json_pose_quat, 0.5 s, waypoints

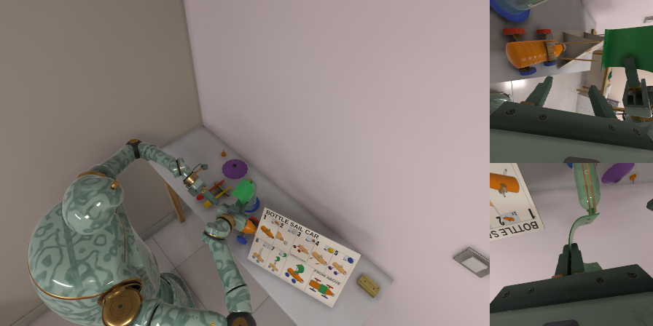R 550 -66 311, 82 43 -37, -47 88 -2, 3. L 467 54 236, 37 -75 -56, -2 -60 80, 70. Base. Camera 262 -551 1230, 33 56 -76, 86 -51 0
{"right": {"position": [0.550, -0.066, 0.311], "rotation": [0.547, -0.207, 0.801, 0.128], "gripper": 0.003}, "left": {"position": [0.467, 0.054, 0.236], "rotation": [0.439, 0.879, 0.076, 0.172], "gripper": 0.070}, "base": [0.000, 0.000, 0.000]}

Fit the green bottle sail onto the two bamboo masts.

{"right": {"position": [0.545, -0.054, 0.303], "rotation": [0.547, -0.208, 0.802, 0.119], "gripper": 0.005}}
